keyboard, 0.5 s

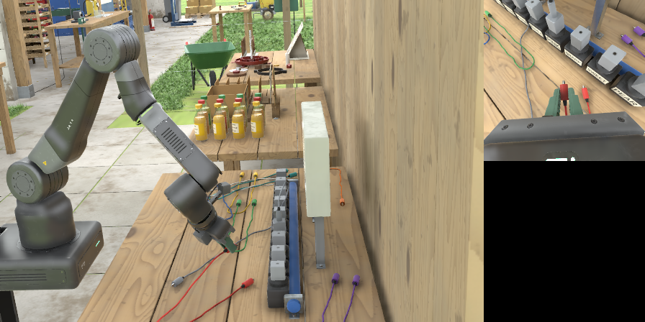R -79 694 1449, 39 81 43, 68 6 -73, 14. Base. Camera 794, -2 31 95, 100 7 0

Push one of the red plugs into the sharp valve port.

> d27 r27 w11 i18 e32 j13 x14
